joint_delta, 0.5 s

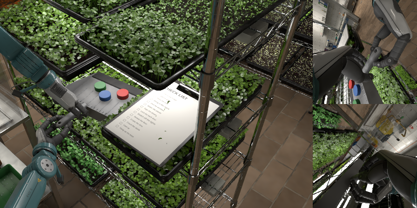R joints 53 -20 -98 56 11 10 -51, 338 365 43, 61 79 -8, -79 60 -11, 12, tips 15 32 124, 21 56 124, 4 63 126. L joints 23 100 -51 129 47 -26 15, 365 402 51, 17 27 -95, -79 62 3, 38, tips 15 -21 124, 21 -74 125, 4 -76 125. Torso joints 409. Camera 571 -371 812, 6 72 -69, 100 -8 0

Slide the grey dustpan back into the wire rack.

R499500501500500501500499t500499500i500501500m500501500 L500500499500497500501496t500499500i500502500m500504500
